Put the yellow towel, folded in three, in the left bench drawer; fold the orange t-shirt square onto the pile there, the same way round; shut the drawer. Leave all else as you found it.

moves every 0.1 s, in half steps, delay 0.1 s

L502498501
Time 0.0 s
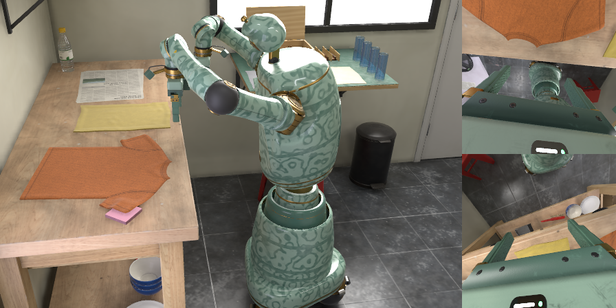C530 R473678704500600500502500400110e484635775 L455668619500600500498500600110e492628558

R502500501 B501499500
B503497501
L500500500 B505493502
B508489503
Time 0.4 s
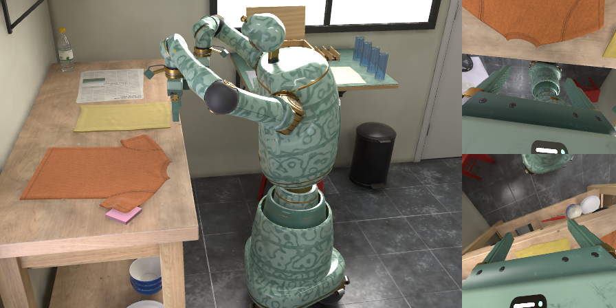C530 R472678705500600500502500400110e483635775 L455667619500600500498500600110e492627559

B510486504
B513483506
R500498500 B516480507
B518477507
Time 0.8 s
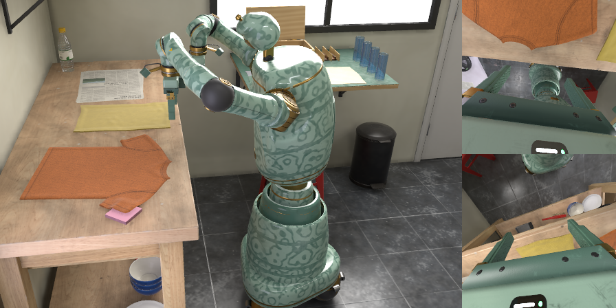C530 R467678710500600500504500400110e478635779 L451668624500600500496500600110e489628563

B519475507
B521473508
B523470509
B524469510
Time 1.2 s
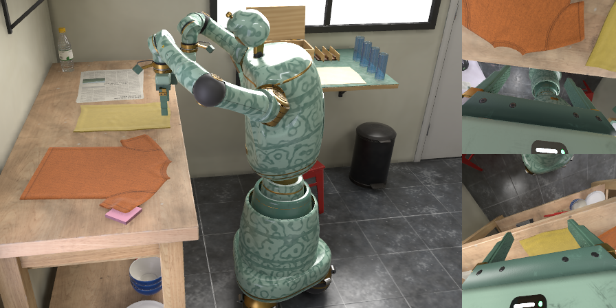C530 R457678718500600500506500400110e467635787 L443668631500600500494500600110e483628571

B525468510
B525468510
B525467510
B525467510
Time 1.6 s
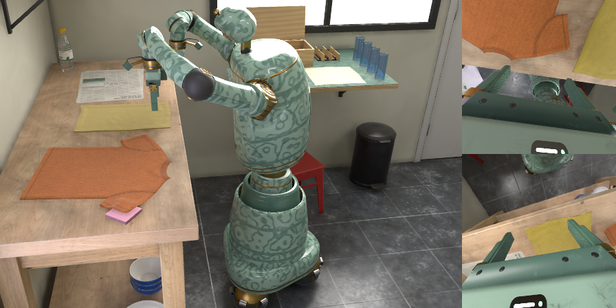C530 R445678728500600500509500400110e453635797 L433668641500600500491500600110e475628582

B525468510
B525468510
B524470509
B522472509
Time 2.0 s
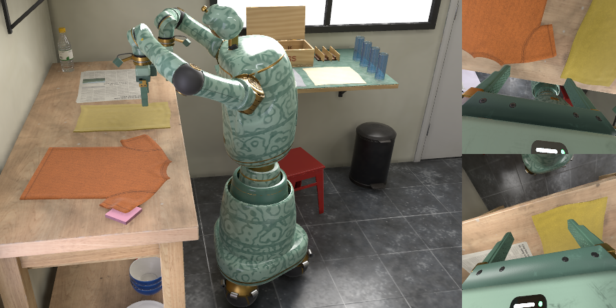C530 R432678737500600500512500401110e438635807 L423668650500600500489500599110e467628592

B520474508
B519475507
B517478506
B514482506
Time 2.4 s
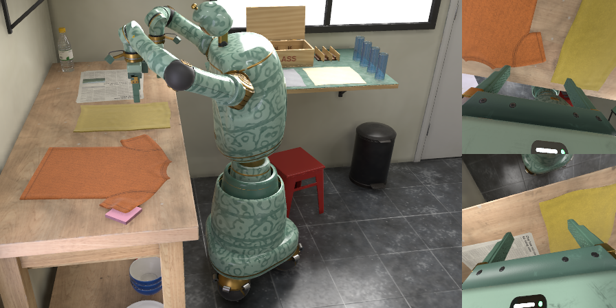C530 R422678745500600500514500401110e426635815 L415668657500600500486500599110e460627601

B512485505
B509488504
B506491503
B504495501
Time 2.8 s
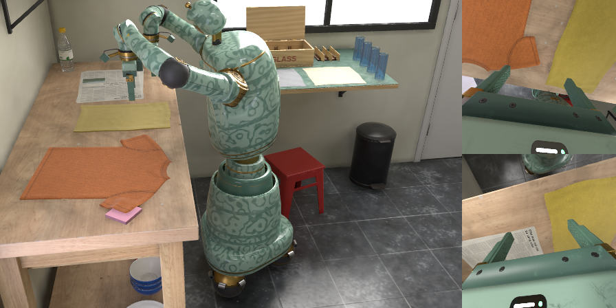C530 R416678748500600500515500401110e419635819 L410668661500600500485500599110e455627605

hold
hold
hold
hold
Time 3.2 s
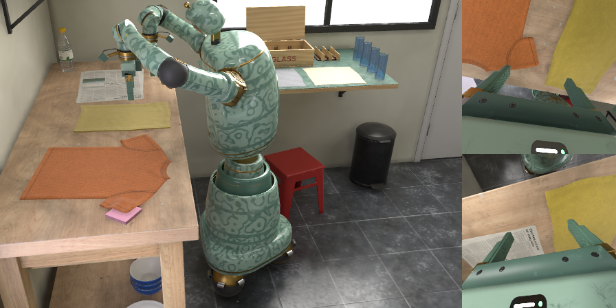C530 R416678749500600500515500401110e417635820 L410668661500600500485500599110e454628606

hold
hold
R503500499500502500496 L502500501500502500496
R503500499500504500492 L503502503500504500492
R503502499500508500500 L507506504500508500500
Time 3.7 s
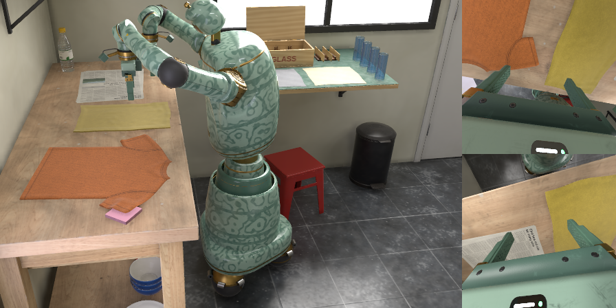C530 R416678749500600500515500401106e417635820 L410668661500600500485500599106e454628606

R503506497500512500495 L508508507500512500495
R504508495500516500500 L509510510500518500500
R506508494500520500496 L511512510500520500496
R507508492500524500500 L513514513500524500500
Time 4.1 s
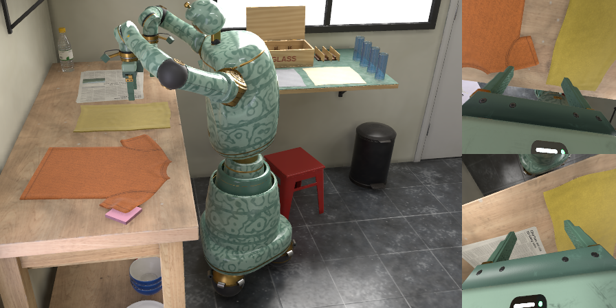C530 R416679748500600500506500400097e417636819 L411669663500600500494500600097e454629606

R507510492500526500496 L516518514500526500496
R508512490500530500500 L518520517500530500500
R508514490500532500495 L519520517500532500495
R508516490500534500500 L519522517500534500500
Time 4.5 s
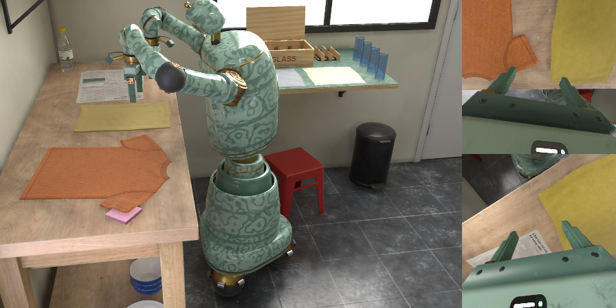C530 R417682746500600500487500401089e415638817 L414673666500600500513500599089e452632606

R510516491500536500496 L519524519500534500496
R510516489500538500500 L521526520500536500500
R510516489499538502496 L523526520501538498496
R510516489499538502500 L523526520501540498500
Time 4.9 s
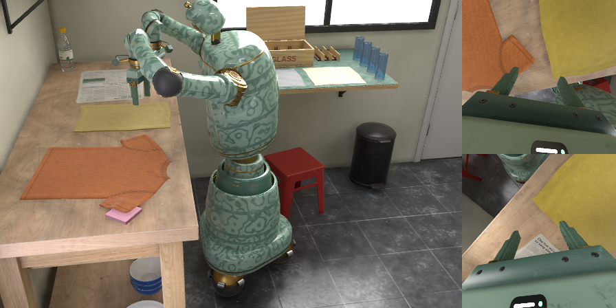C530 R419685744500600500462500407080e413640815 L418678670499600500537501593080e450636606

R509516486500538500496 L522526522500540500496
R509516486500540500500 L522526522500540500500e479534505
R510518489500540500496 L523526520502540501496e481534506
R510518489500540500500 L523526520502540501500
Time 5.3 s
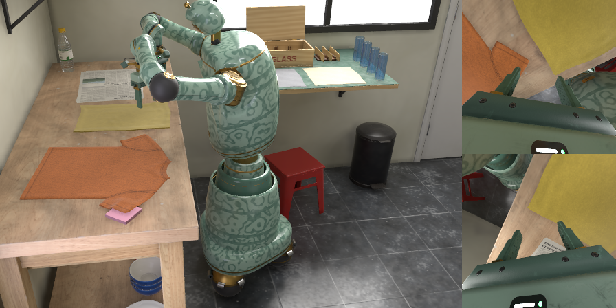C530 R421689741500600500438500422072e410643812 L422684674500600500562500578072e446641607

R510518489500538500495 L523526520500540500495
R508514488500538500500 L523524520501538498500
R510514489498536499496 L521524520500536500496
R510514489500534500500 L519524519500534500500
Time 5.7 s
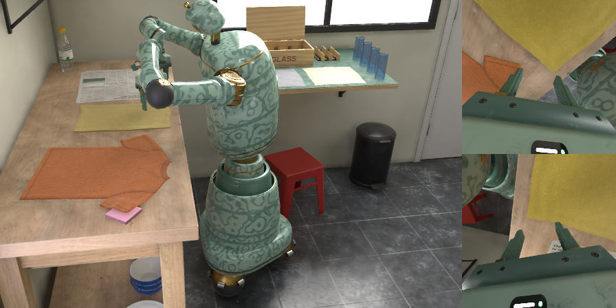C530 R423692739500600501418500442063e408646809 L427689678500600500582500558063e442647608

R508514490500532500496 L519522519500532500496
R508514490500532500500 L518520517500530500500
R507512492499528502495 L516518514500528500495e485528512
R506510494499524502500 L514516513500526500500
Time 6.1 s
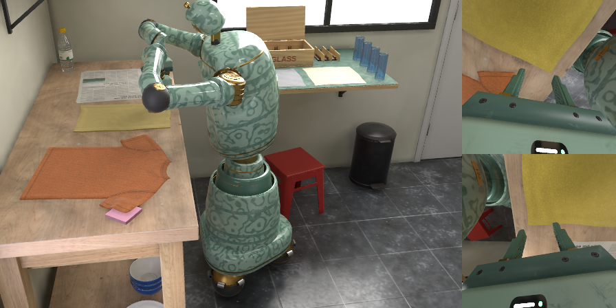C530 R424696737500600500407500464055e406649806 L430694682500600500593500537055e439651611

R504508493500522500496 L513514511501522498496
R506508494500518500500 L511512510500518500500
R506506496500514500496 L510510508500514500496
R503504497500510500500 L506506506500510500500
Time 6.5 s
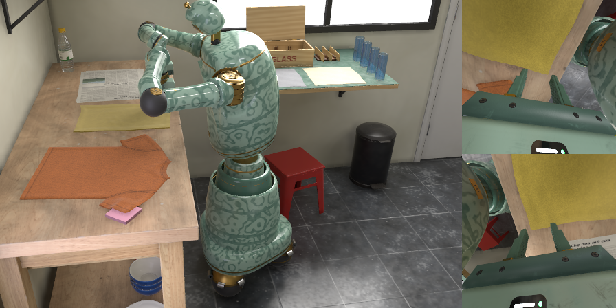C530 R425698735500600500402500479046e405651804 L433697684500600500598500521046e437656613

R503502499500506500500 L503504503500506500500
hold
L502500501
hold
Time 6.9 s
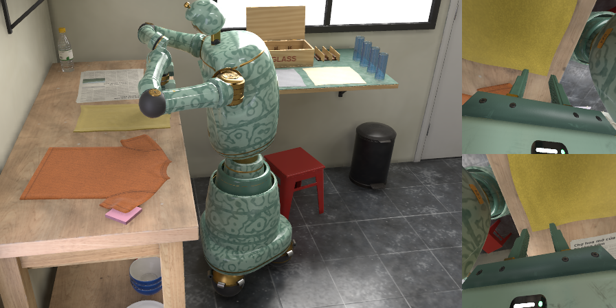C530 R426698735500600500401500484042e405652803 L434698685500600500599500516042e436657614

hold
R500502500 L502502501
R500506500 L500506500
R499510502 L500510500
R499514502 L500514500
R499520504 L500520500
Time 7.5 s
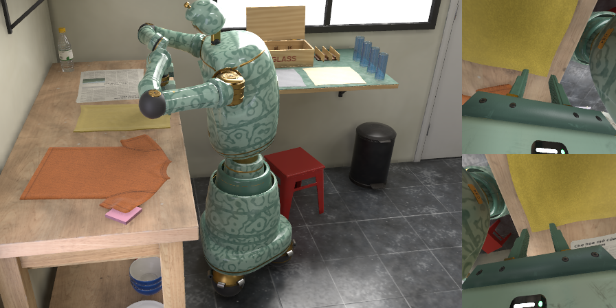C530 R426700735500600500401500484042e405652804 L433700685500600500599500516042e436658614

R499522504 L497522501
R499522504 L497522501
R499522502 L497522501
R499520502 L498522499
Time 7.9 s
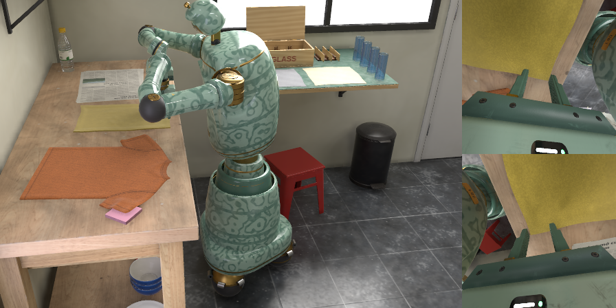C530 R425704736500600500401500484042e405655804 L433704685500600500599500516042e436661614

R499518504 L498518499
R499512502 L500512500
R499508502 L502508501
R502504501 L500504500
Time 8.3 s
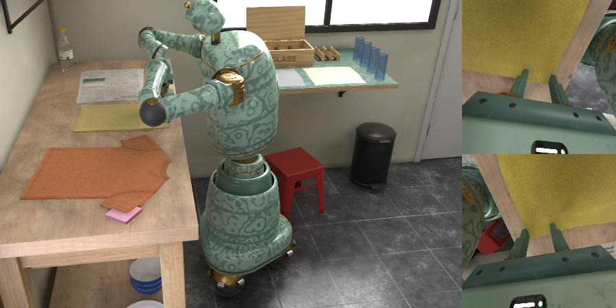C530 R425708736500600500401500484042e405657805 L432708685500600500599500516042e436665614

hold
hold
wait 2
R500502500 L502502501
R500504500 L502504501
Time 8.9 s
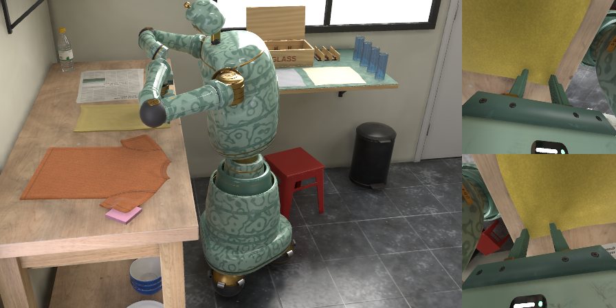C530 R425709736500600500401500484042e405658805 L432709685500600500599500516042e436665614

R499508502 L503508499
R499510502 L501510498e502516501
R499510502 L501512498
R499510502 L501510498
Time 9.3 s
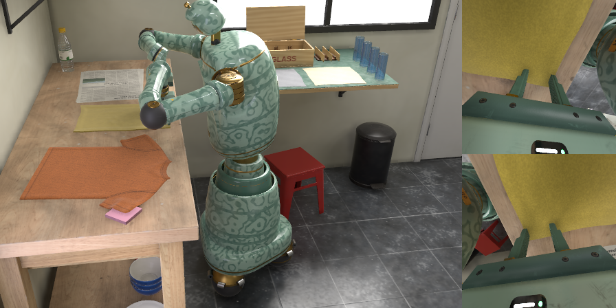C530 R424711737500600500401500484042e405659806 L432711685500600500599500516042e436667614

R499508502 L501508498
R500506500500502500500 L501510498
R500506500
hold
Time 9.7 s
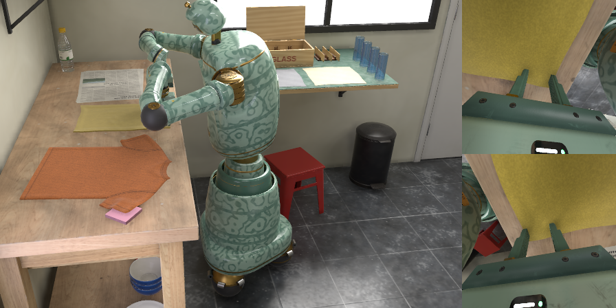C530 R424712737500600500401500485042e405659806 L432711685500600501599500516042e436668614

hold
R499504502500500500497 L501508498498500499497
R499504502500500500495 L501506498498500499495
hold
R500504500501500498495 L503504499501500498495
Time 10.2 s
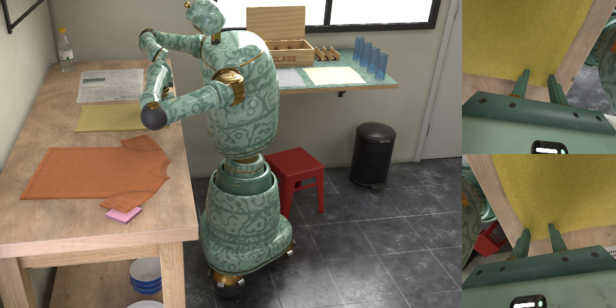C530 R424712737500600500401499484037e405660806 L432711685500600500599500516037e436668614

hold
L501504498500500500497
hold
hold
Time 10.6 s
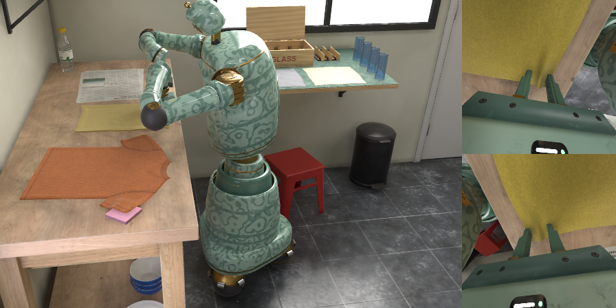C530 R424712737500600500401500484032e405660806 L432711685500600501599500516030e436668613

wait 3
L501504498498500499503
hold
hold
L500504500500500500497
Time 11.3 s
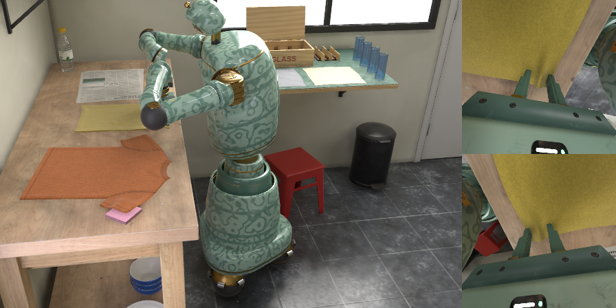C530 R424712737500600500401500485032e405660806 L432711685500600500599500516033e436668614

hold
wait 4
L503504499501502498503
hold
hold
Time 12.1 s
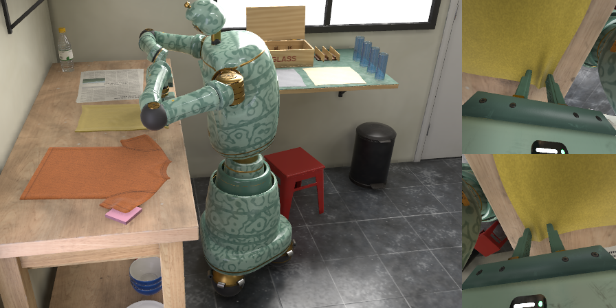C530 R424712737500600500401500485032e405660806 L432711685500600500599500516030e436668614

L500504500498500499497
hold
hold
hold
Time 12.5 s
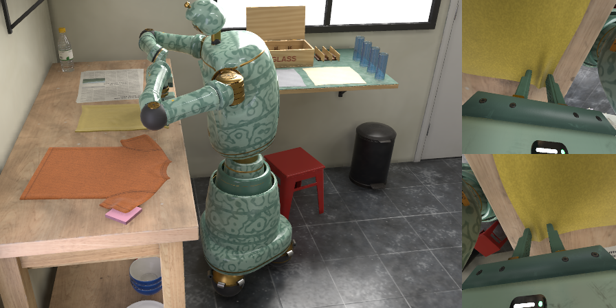C530 R424712737500600500401500485032e405660806 L432711685500600500599500515030e436668614

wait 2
L501504498500500500503
hold
L500504500500500500497
hold
